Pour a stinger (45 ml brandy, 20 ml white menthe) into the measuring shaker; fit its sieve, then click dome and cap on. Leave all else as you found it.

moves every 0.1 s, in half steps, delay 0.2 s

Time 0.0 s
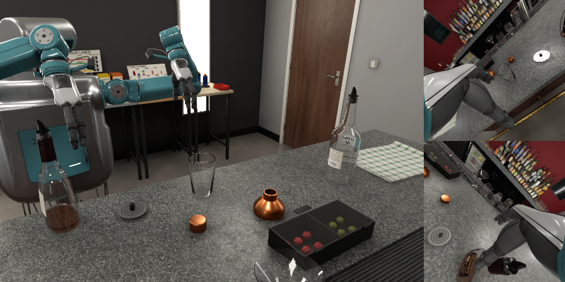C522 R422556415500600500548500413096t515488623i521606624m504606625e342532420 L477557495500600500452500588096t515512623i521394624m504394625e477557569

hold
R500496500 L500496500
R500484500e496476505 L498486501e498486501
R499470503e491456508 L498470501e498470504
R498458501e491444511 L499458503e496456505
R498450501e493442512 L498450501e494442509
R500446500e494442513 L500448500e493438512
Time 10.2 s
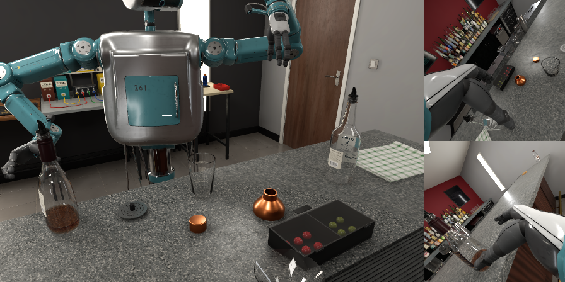C522 R376590441570514430429500430096t515488623i521606624m504606625e314544524 L550522485500600500491500600096t515512623i521394624m504394625e579517559

R502500499 L501502497
R511500488 L499508484493500500500
R524502474 L498518465486502500500
R542506458 L496530440477504498500
R555508446 L494542420470504498500
R563512439 L490552410464504497500
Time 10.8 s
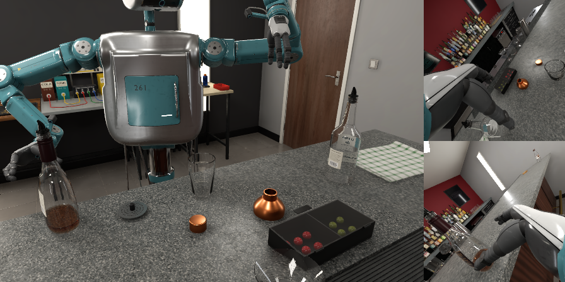C522 R379590438570514430429500430096t515488623i521606624m504606625e315546522 L550525480500600493492507599096t515512623i521394624m504394625e579520558

R564516438e547544444 L487556408462506497500
R564520438 L483558410462508497500
R561522440t500502501i500498501m500497500 L481562414462510497500
R554520444t500505501i500495501m500495500 L474570418462512497500
R549516451t500504501m500495500 L467574426462514497500
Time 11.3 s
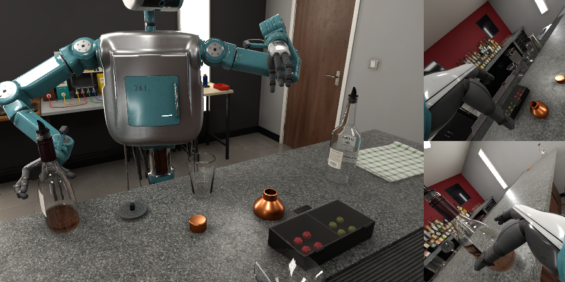C522 R396595421570513430429500429096t515488623i521606624m504606625e326558509 L547538456501593462498538593096t515512623i521394624m504394625e578539550

R538512463t500506501i500494501m500495500 L460578440463516496500
R525506476t500506500i500495500m500495500 L456580452465518494500
R512502489i500495500m500495500 L451580466466520496500
Rt500504500i500496500m500495500 L447580475468522495500
Rt500505500i500496500m500495500 L446578483469526494500
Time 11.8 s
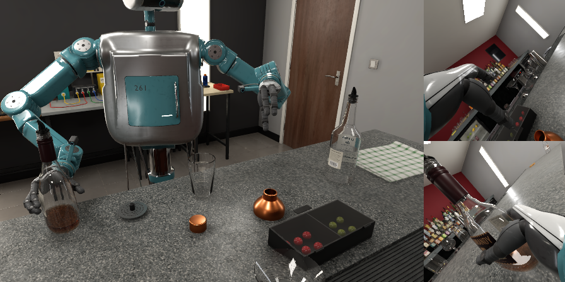C522 R406598411570513430429500430086t515497625i521597626m504598625e338565501 L537558438496576435512565575096t515512623i521394624m504394625e567564549

Rt500506500i500496500m500495500 L446578491471526493500
R500502500i500496500m500495500 L445578496472526494500
Rt500505500i500496500m500495500 L442578500472528494500
Rt500505500i500496500m500495500 L445582501475526495500
Rt500505500i500496500m500495500 L451584499478524496500
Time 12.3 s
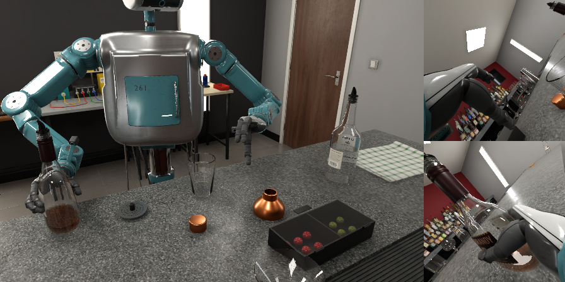C522 R406598411570514430429500430072t515504624i521591626m504591625e338565500 L521578435483556419530581550096t515512623i521394624m504394625e560574553

Rt500505500i500496500m500501500 L464570500485518496500
Rt500501500i500501500m500499500 L481550501492510498500
Rt500516499i500491500m500494499 L491526501497504499500
Rt502532495i500480498m500487498
Rt503543490i499471496m500483498
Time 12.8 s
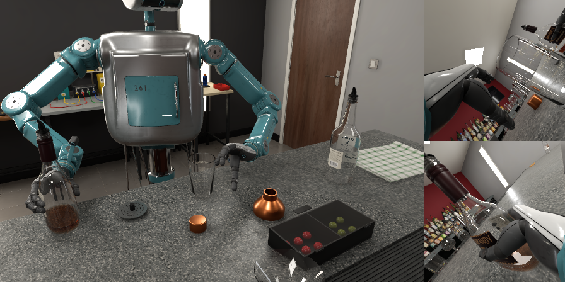C522 R406598411570514430429500430066t515507624i521588626m504590625e338565500 L512595435471545415540586532096t515512623i521394624m504394625e558575547

R500496500m500483498
R498482501t503543488i499470495m500481497
R500464500
R502448499 L501500502
R507442500499498503500e486470490
